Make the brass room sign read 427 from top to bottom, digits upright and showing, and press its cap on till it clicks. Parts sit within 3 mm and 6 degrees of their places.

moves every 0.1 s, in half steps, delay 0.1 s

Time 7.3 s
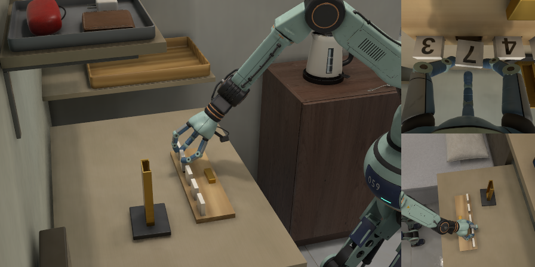C529 R485705593434574484485467407036t500468646i525522646m490506640e584596592

R493430477505504507500t500511497i492482496m495503503
R490424460508504511500t500509497i496484497m493504503
R486428443510504512500t500507498i497486498m493504503
R481436435511506508500t500507498i497488498m494504502
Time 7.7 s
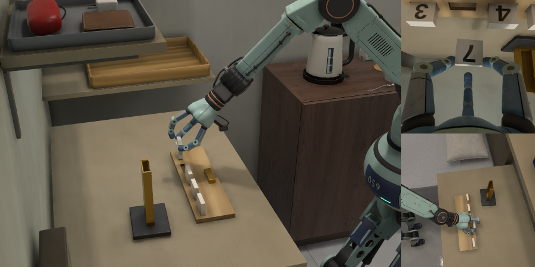C529 R483691587429570489485471406042t500466647i528520647m484509643e589590588

R476438426511506506500t500508498i494488497m497502501
R474434415512508504500t500511497i489486495m502499499
R472436415510510503500t500513496i486485494m505497498
R473440421505510505500t500514496i484485493m507496497
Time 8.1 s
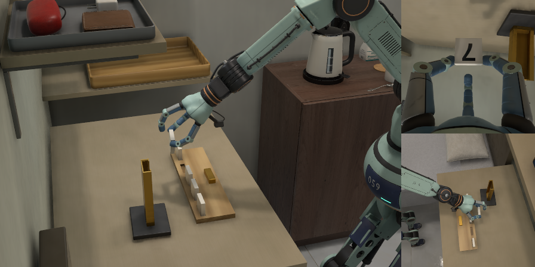C529 R478677571426568499481478404045t500466647i530518647m481511644e594586579

R474446430502508502500m504497498
R478452440498506498500i486485494m502499499
R480456445495504495500t500512497i489484495m499500501
R478456442493500493500t500511497i490485496m497502502
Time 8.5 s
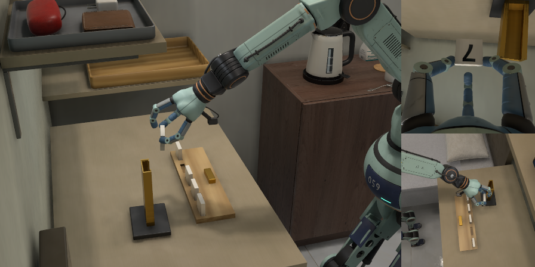C529 R473666556427568504475478406040t500467647i529519647m486508641e595586572

R475456436489496492500t500510497i491486496
R474460430485492492500t500510497i492487496m497502501
R472472425485488492500t500509498i492487497m497502501
R471488423485486492500i493488497
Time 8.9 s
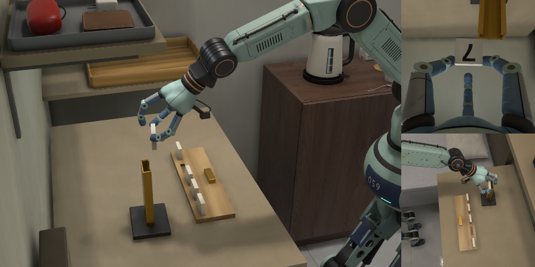C529 R468656539432573494478471407043t500466647i530519647m483510643e591592568

R476508440489490494500i492487496
R487524466494494499500t500510497
R494522485i491487496m501499500
R499510496
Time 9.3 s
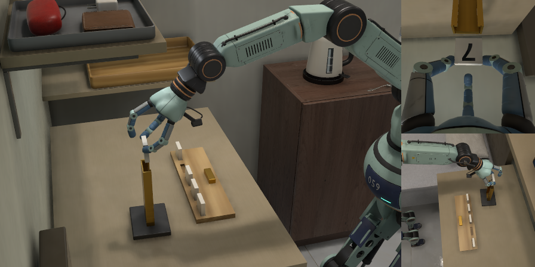C529 R464659530434574486482467407045t500466647i530518647m481511644e586598565

Rt500511497i490487496m501499499
hold
Rt500510497
R500502502
R502506502500500502500
R502508502t500511497
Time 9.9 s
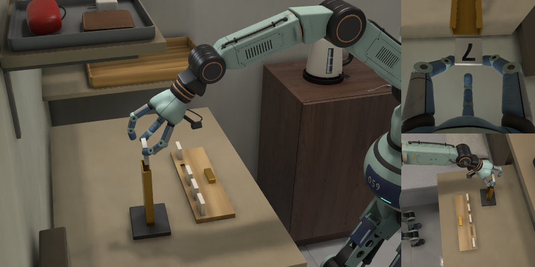C529 R464660530434574486482467408044t500466647i530518647m483510643e586598565

R502508502500500502500i489486495m501500500
R499508504
R499508504499502504500
R500510502
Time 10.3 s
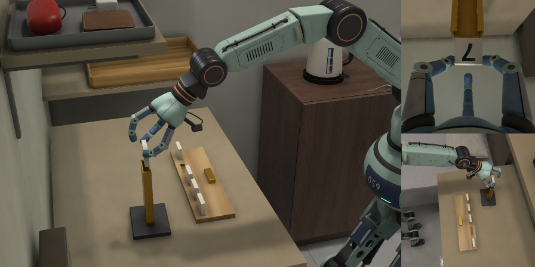C529 R464662531433573486482466408043t500466647i530518647m483510643e586598565

R500510502500500502500
R500510502500500502500
R500510502i490487496m499500500
R502510500
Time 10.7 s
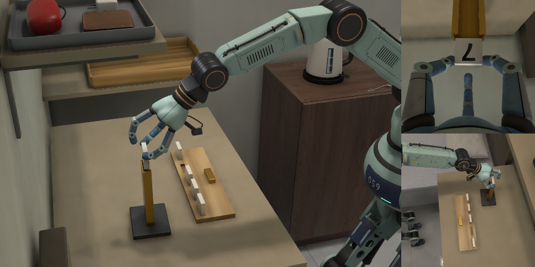C529 R464664531431571486482465408043t500466647i530518647m483510643e587597565

R500512500
R500510500
R500510500
R500510500
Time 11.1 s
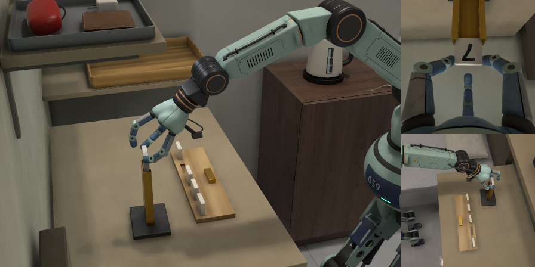C529 R464666531431571486482465408044t500466647i530518647m483510643e586598565

R500512500
R502512500
R502512500
R500510500
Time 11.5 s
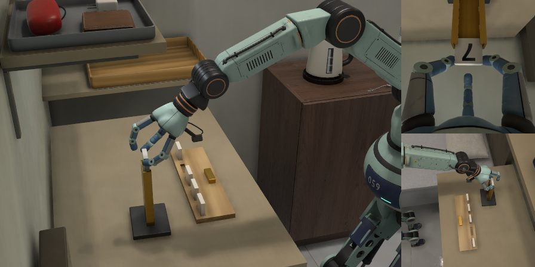C529 R464669531431571486482465408044t500466647i530518647m483510643e586599565

R500512500
R500512500
R500510500
R500508500
